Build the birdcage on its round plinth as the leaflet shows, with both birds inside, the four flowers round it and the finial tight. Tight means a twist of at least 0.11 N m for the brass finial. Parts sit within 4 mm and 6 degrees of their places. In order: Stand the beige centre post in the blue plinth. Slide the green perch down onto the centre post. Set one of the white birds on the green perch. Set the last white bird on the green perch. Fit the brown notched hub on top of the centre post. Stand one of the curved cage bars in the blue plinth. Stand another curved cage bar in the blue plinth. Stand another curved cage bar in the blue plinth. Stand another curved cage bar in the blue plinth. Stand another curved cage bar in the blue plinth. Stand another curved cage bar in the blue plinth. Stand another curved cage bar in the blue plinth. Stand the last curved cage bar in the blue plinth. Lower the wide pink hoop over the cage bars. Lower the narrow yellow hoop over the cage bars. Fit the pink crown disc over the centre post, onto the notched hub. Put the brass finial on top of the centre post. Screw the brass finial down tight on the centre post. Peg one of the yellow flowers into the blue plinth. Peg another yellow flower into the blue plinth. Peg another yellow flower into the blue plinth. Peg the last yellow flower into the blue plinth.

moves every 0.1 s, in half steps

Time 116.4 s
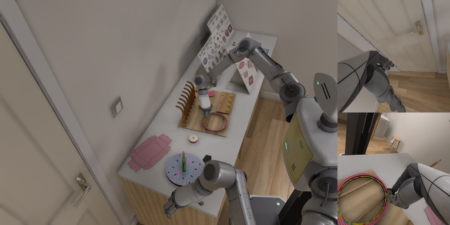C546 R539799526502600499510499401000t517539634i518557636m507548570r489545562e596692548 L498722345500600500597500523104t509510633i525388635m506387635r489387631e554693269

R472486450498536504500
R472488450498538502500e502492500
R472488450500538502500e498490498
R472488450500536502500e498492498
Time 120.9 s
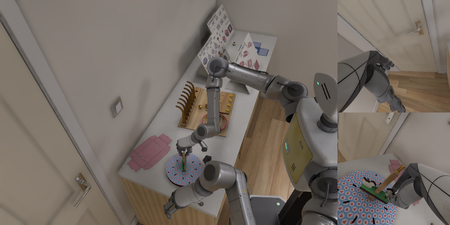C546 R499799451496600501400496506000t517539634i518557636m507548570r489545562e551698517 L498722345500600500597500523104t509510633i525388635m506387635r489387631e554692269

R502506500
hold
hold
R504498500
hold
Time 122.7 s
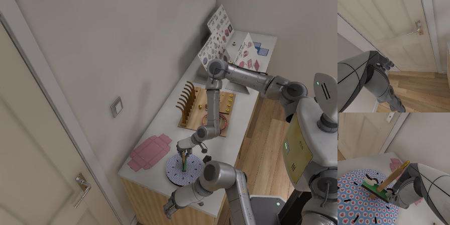C546 R499802451496600501400496506000t517538634i518558636m507548570r489545562e551701517 L498722345500600500597500523104t509510633i525388635m506387635r489387631e554692269

Rt500499500i500501500
Ri499504500
Rt500498499i499511501
Rt499495499i498514498m500499504r500499503
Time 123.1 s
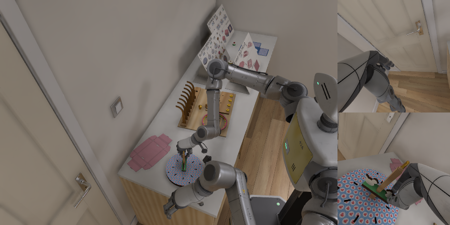C546 R499802451496600501400496506000t516536634i518557636m507548570r489545562e551701517 L498722345500600500597500523104t509510633i525388635m506387635r489387631e554692269

Rt499494499i498516498m500500506r500499506
Rt499497500i499506498m500500504r500499506
Rt500501500i500501500m500500502r500499505
Rt500503501i500497501m500500502
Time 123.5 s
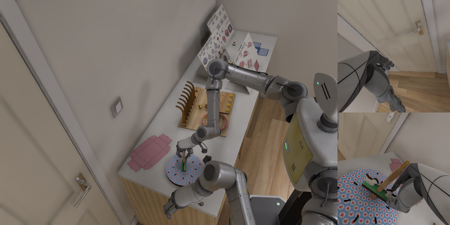C546 R499802451496600501400496506011t515531634i516570635m507547575r489544568e551701517 L498722345500600500597500523104t509510633i525388635m506387635r489387631e554692269

Ri500497500r500500502
Rt500502500m500500502
R502496500t500501500i500499500m499500502r500500501
R502490500m499500502
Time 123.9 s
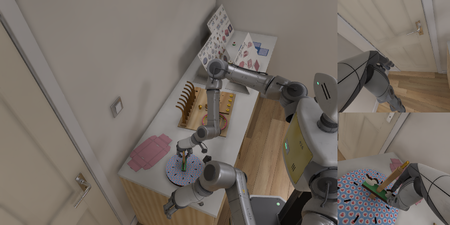C546 R499802451496600501400496505006t516534634i517567635m507547578r489543571e551701517 L498722345500600500597500523104t509510633i525388635m506387635r489387631e554692269

R502482502m500500502
R503476508m500500502
R503470514e507472507
R506468524
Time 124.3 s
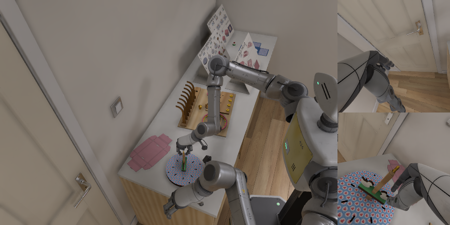C546 R499796453495600501400495506006t516534634i517567635m507547580r489543571e552697519 L498722345500600500597500523104t509510633i525388635m506387635r489387631e554692269

R506472526
R505484516
hold
hold
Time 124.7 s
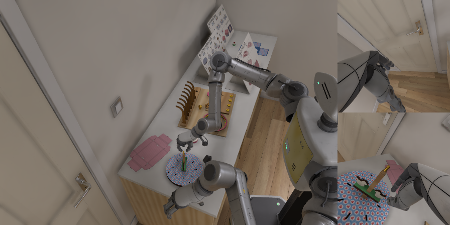C546 R500794456496600501400496505006t516534634i517567635m507547580r489543571e555693522 L498722345500600500597500523104t509510633i525388635m506387635r489387631e554692269

R501506490
R502514480500498498500
R504524478498496494500
R503532482498496494500
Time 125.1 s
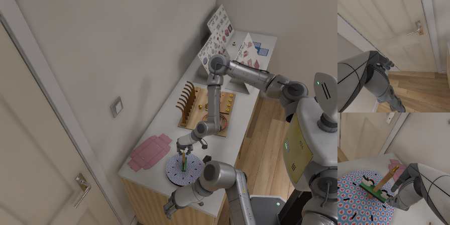C546 R500798452499600500400499504006t516534634i517567635m507547580r489543571e553696519 L498722345500600500597500523104t509510633i525388635m506387635r489387631e554692269

R501530488498498496500e487520485
R502522496498498498500e489508489
R504510500500498498500e494506497
Re498504498
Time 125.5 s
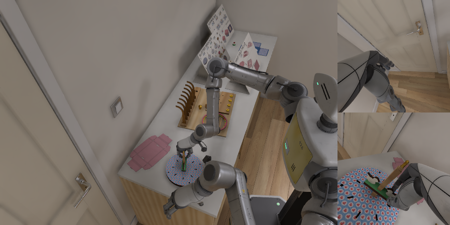C546 R500802451501600499400501502006t516534634i517567635m507547580r489543571e551699517 L498722345500600500597500523104t509510633i525388635m506387635r489387631e554692269

R502498502
Rt500502500i500498500
Rt501505500i501495500
Rt501505500
Rt501505500i501495500
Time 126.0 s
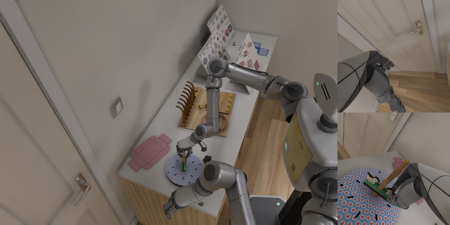C546 R500802451501600499400501502002t516537634i517564636m507547580r489543571e551699517 L498722345500600500597500523104t509510633i525388635m506387635r489387631e554693269

Rt501504500i500495500
Rt501504500i500495500
Rt500501500i500498500
Rt500505498i501495498m500500499r500500499
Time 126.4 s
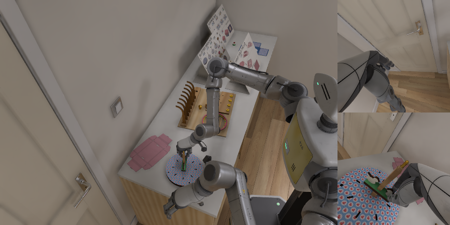C546 R500802451501600499400501502000t517541635i517560636m507547580r489543571e551699517 L498722345500600500597500523104t509510633i525388635m506387635r489387631e554693269

R502498500500502500500t500508497i501493497m500500496r500500497
R502498500500508500500t500508497
R502498500500514500500t500508498i501492498m500500497r500500497
R504500500500512500500t500508498m500500497r500500497
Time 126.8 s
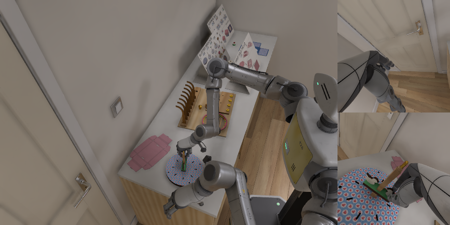C546 R500802451501600499400501508000t517542634i517560636m507547576r490543568e550699517 L498722345500600500597500523104t509510633i525388635m506387635r489387631e554693269

Rt500508498m500500497r500500497
R502498500
Rt500508498m500500497r500501497
hold
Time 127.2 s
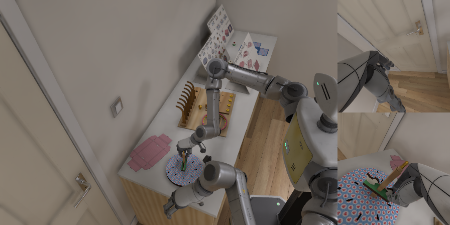C546 R500802451501600499401501510000t517541635i517559636m507547573r490544565e550699516 L498722345500600500597500523104t509510633i525388635m506387635r489387631e554693269

Rt500508498m500500497
Rt500506498i501494498r500501499
Rt500502499i500498499m500500501r500500501
Rt500499500i500501500
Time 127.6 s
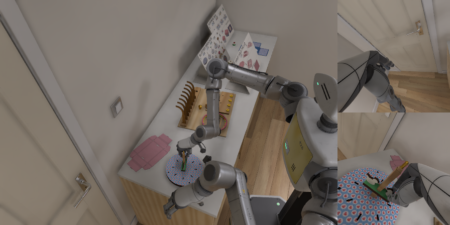C546 R500802451501600499401501510000t517541635i517560636m507547571r490545563e550699516 L498722345500600500597500523104t509510633i525388635m506387635r489387631e554693269

hold
Rt500499500i500501500
Rt500499500i500501500
Rt500497500i500503500
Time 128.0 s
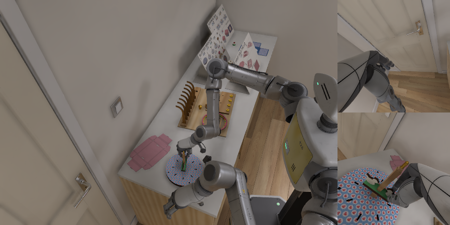C546 R500802451501600499401501510000t517539635i517561636m507547572r490544564e550699516 L498722345500600500597500523104t509510633i525388635m506387635r489387631e554693269

Rt499494500i499506500m500500502r500499502
Rm500499504r500499504
Rt499497500m500498504r500499505
Rm500499504r500500504
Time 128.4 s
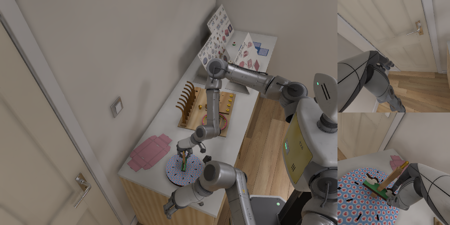C546 R500802451501600499401501510006t516534635i517566636m507546577r490543569e550699516 L498722345500600500597500523104t509510633i525388635m506387635r489387631e554693269

Rr500500503
Ri500500499m500501502
Rt500501499m500501502
Rr500500501
R502492502
R502484502
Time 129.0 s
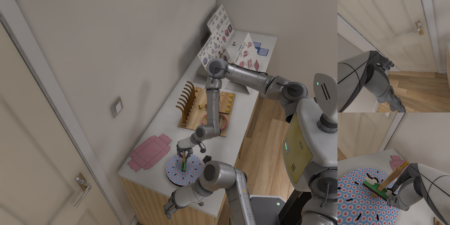C546 R500802451501600499401501510005t516535634i517566635m507547580r490543571e550699516 L498722345500600500597500523104t509510633i525388635m506387635r489387631e554693269

R502476506
R505470512
R506468522e513470515
R506470526e515470517
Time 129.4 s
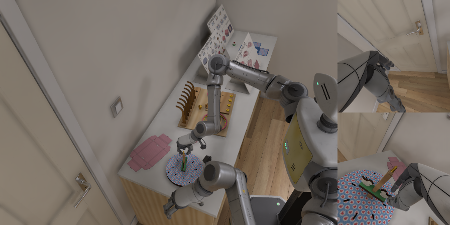C546 R500797453501600499401501510005t516535634i517566635m507547580r490543571e553694519 L498722345500600500597500523104t509510633i525388635m506387635r489387631e554693269

R503480518e511482513
Re502494504
hold
hold
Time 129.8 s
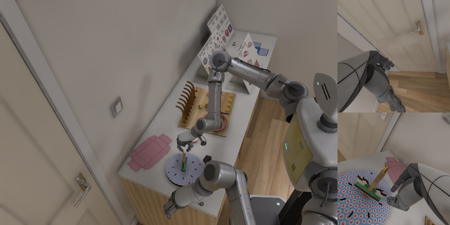C546 R501794456501600499401501510005t516535634i517566635m507547580r490543571e554692521 L498722345500600500597500523104t509510633i525388635m506387635r489387631e554693269

R505488514
R509478531
R514472553500506502500e535476533
R522472574500512502500t499497500i499503500e548470542
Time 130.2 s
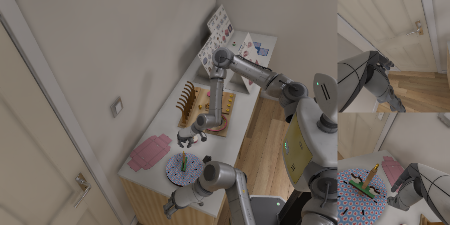C546 R502791460501600499401501511005t516535634i517566635m507547580r490543571e559689526 L498722345500600500597500523104t509510633i525388635m506387635r489387631e554693269

R529480588500514500500t499493500i500507500
R536492597500516498500t499491500i500510500
R540502601500516500500t498489500i500511500e570494548
R542508599500516500500t498489500i499511500e576504550
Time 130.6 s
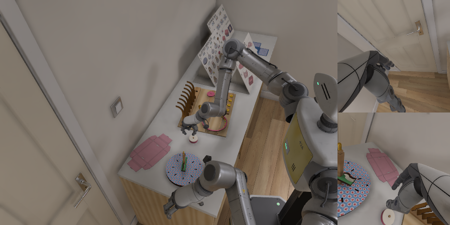C546 R509788483500600499403500523020t515526634i517576635m507547580r490543571e575685537 L498722345500600500597500523104t509510633i525388635m506387635r489387631e554693269

R544514597500516500500t498489500i499511500e578516546
R544516597502516500500t498489500i500511500
R544518595502516500500t498491500i500509500
R544520595500516500500i500505500
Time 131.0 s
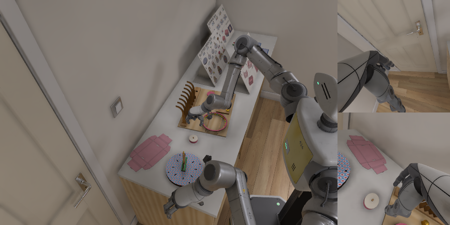C546 R517791502500600500406500534038t513514634i516588635m507547580r490543571e592687546 L498722345500600500597500523104t509510633i525388635m506387635r489387631e554693269

R544524595500516500500
R544524593500516500500e549496514
R546524593502516500500e543496511
R546524591502516500500e539498509
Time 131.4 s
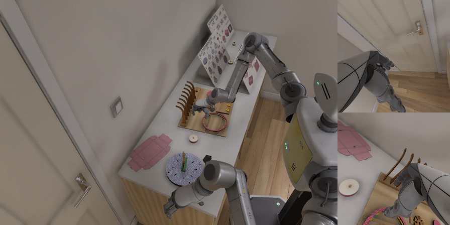C546 R528797526500600500411500546043t512510634i516592635m507547580r490543571e605686550 L498722345500600500597500523104t509510633i525388635m506387635r489387631e554693269

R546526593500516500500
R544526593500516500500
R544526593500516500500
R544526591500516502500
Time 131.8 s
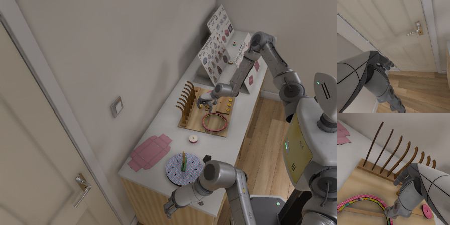C546 R538804546500600499418501557043t512510634i516592635m507547580r490543571e614687552 L498722345500600500597500523104t509510633i525388635m506387635r489387631e554693269

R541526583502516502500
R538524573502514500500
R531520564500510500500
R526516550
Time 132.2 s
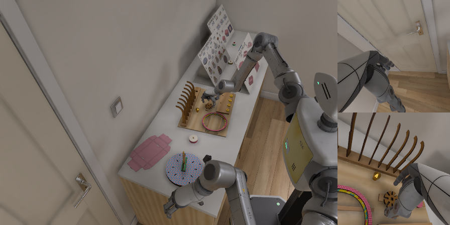C546 R545809562500600500423500564043t512510634i516592635m507547580r490543571e618689553 L498722346500600500597500523104t509510633i525388635m506387635r489387631e554693269

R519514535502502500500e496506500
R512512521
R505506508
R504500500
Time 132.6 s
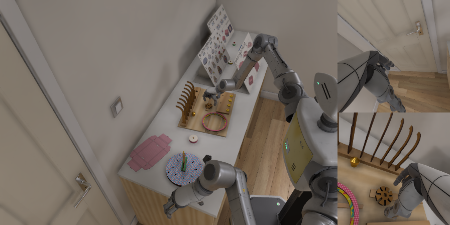C546 R548813569500600500424500565043t512510634i516592635m507547580r490543571e617690553 L498722346500600500597500523104t509510633i525388635m506387635r489387631e554693269

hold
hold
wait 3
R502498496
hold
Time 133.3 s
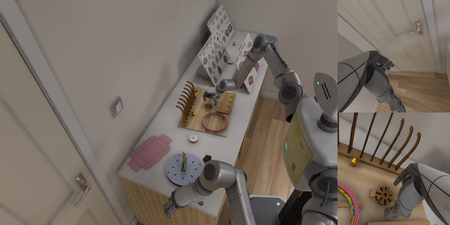C546 R549813569500600500424500565043t512510634i516592635m507547580r490543571e617690553 L498722346500600500597500523104t509510633i525388635m506387635r489387631e554693269

R502496498
hold
hold
R495510492
R491522487
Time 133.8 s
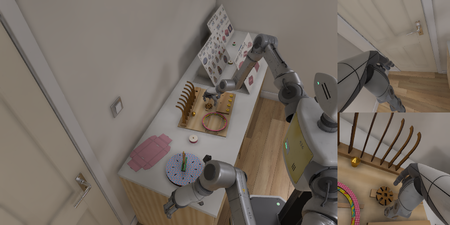C546 R548813569500600500424500565043t512510634i516592635m507547580r490543571e617691553 L498722345500600500597500523104t509510633i525388635m506387635r489387631e554693269

R493526489
R498522494
R502512496
hold
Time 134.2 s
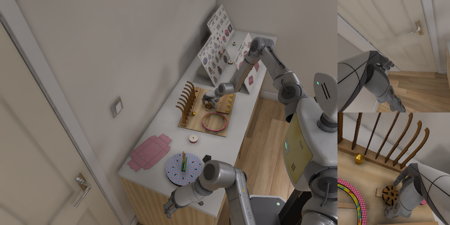C546 R547819567500600500424500565043t512510634i516592635m507547580r490543571e614695553 L498722346500600500597500523104t509510633i525388635m506387635r489387631e554693269

hold
hold
Rt500503500i500496500
Rt501504500i500494500
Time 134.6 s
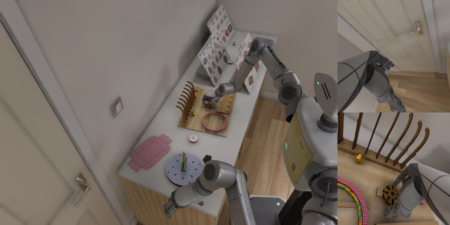C546 R547819567500600500424500565041t512511634i516589635m507547580r490543571e614695553 L498722345500600500597500523104t509510633i525388635m506387635r489387631e554693269

hold
Rt500503500i500495500
Ri500495500
Rt500502500i500495500
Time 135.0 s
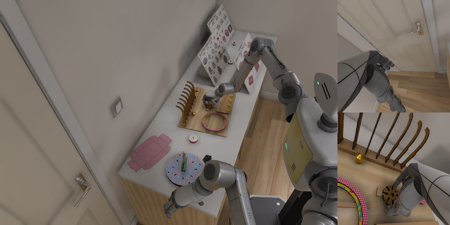C546 R547819567500600500424500565035t513514634i516584635m507547580r490543571e614695553 L498722346500600500597500523104t509510633i525388635m506387635r489387631e554693269

Ri500495500
Rt499500500i501498500
Rt500507499i501492499m500500498r500500498
Rt501515498i502487498m500500496r500500497
Rt501517498i502485497r500500497
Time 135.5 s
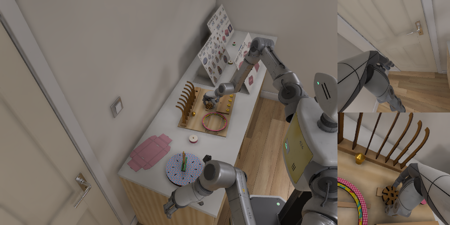C546 R547819567500600500424500565032t513515634i517581635m507547578r490543570e614695553 L498722345500600500597500523104t509510633i525388635m506387635r489387631e554693269

Rt501518498i501482497m500500497r500500497
R502492500t501518498m500500497r500500497
R502482500t501518498m500500497r500500497
R502476498t501518497m500500497r500500497
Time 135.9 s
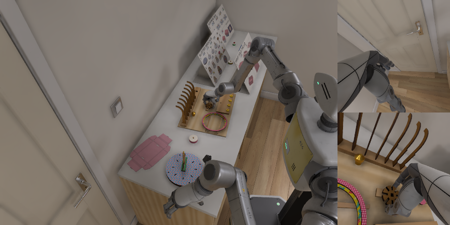C546 R547818567500600500424500565031t513516634i516580635m507547574r490543566e615694553 L498722346500600500597500523104t509510633i525388635m506387635r489387631e554693269

R502474498t501518497m500500497r500501497
R502480498t501518497m500500497r500501497
Rt501518497i503482496m500500497r500501497
Rt501518497m500501497
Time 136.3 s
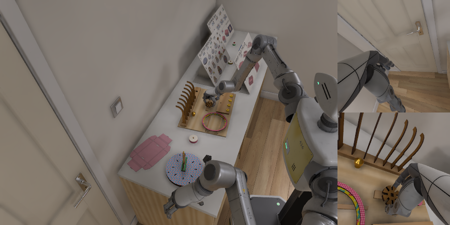C546 R547814567500600500424500565031t513516634i516580635m507547570r490544562e616691553 L498722345500600500597500523104t509510633i525388635m506387635r489387631e554693269

R502498500t501518497r499501499
Rt501518497r499502499
Rt501518497m500501499
R502496496t501518497
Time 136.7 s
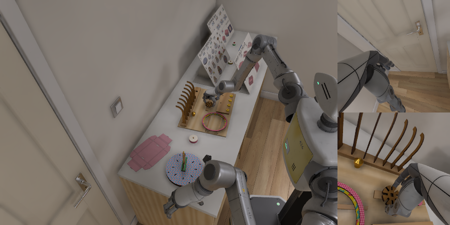C546 R547814567500600500424500565032t513516634i517580635m507548568r489546560e616691553 L498722346500600500597500523104t509510633i525388635m506387635r489387631e554693269

R497488486t501518497
R490480473t501518497
R482472447t501518497
R476468426500498500500t501518497e482484495
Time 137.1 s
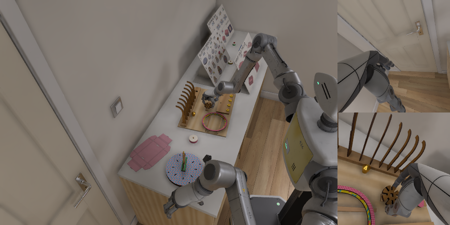C546 R544809559500600500424500565032t513516634i517580635m507549567r489546560e616689552 L498722346500600500597500523104t509510633i525388635m506387635r489387631e554693269

R469466412500496500500t501518498e471486494
R464464407500496500500t501518498
R464464405500496500500t501518498
R464466403500496500500t501519497
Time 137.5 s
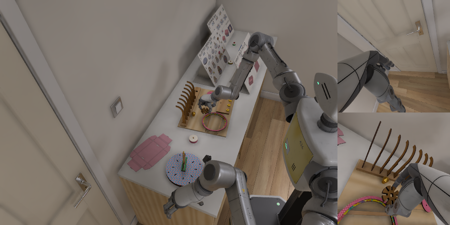C546 R536802538500600500422500563033t513515634i517579635m507549567r489546560e610687551 L498722345500600500597500523104t509510633i525388635m506387635r489387631e554693269

R464466401500496500500t501519497
R466466402500496500500t501519497e445502486
R464466403500496500500t501518497e436498483
R464466403500494500500t501518497
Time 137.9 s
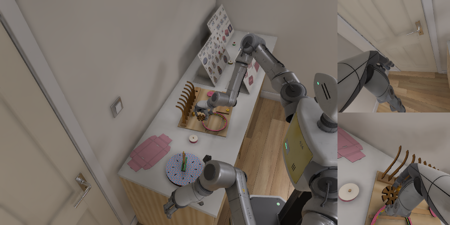C546 R528796520499600500421499561032t513515634i517579635m507549567r489546560e600687549 L498722345500600500597500523104t509510633i525388635m506387635r489387631e554693269

R466468402t502518497
R466468402500496498500t502518498
R464466403500496498500t502518498e421498466
R464466403500496500500t502518498e416496457
